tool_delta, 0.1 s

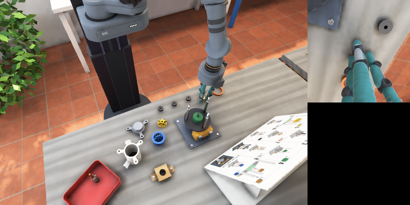R 213 725 544, 0 100 0, -99 0 12, 28. Base. Camera 1581, -3 81 58, 100 4 0

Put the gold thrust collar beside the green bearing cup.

R500500500500500500481 B500500500
